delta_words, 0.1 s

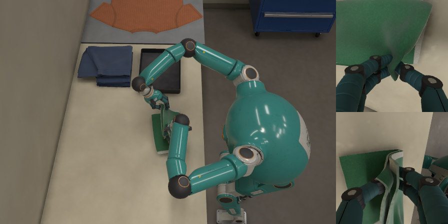R -20 1543 1138, 49 87 7, 86 -50 11, 0, tips 0 -9 146, 12 8 148, -12 8 148. L 0 1544 964, -24 93 29, 5 31 -95, 0, tips 0 10 146, 12 -7 147, -12 -7 147. Base. Camera 1651, 0 81 58, 100 0 0

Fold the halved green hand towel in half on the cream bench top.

R right 7 up 5 away 1 tipleft 1 close 1t500517491i500485493m500484493 L right 7 up 5 away 1 tipleft 2 close 1t500482492i500513494m500512495
